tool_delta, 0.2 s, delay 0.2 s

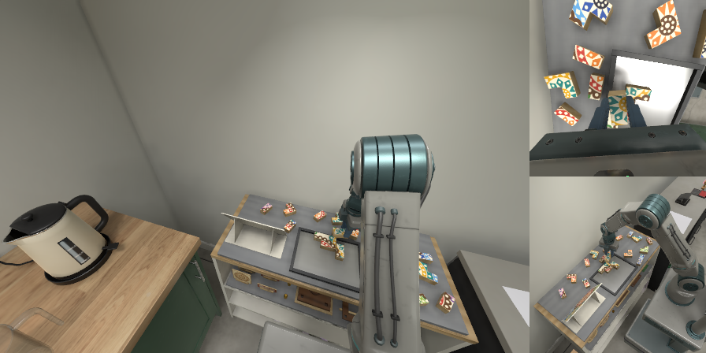R 320 643 463, 0 100 0, -7 0 -100, 28. Base. Camera 1555, 0 62 78, 100 0 0

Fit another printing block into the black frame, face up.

R526509529500500528473 B500500500
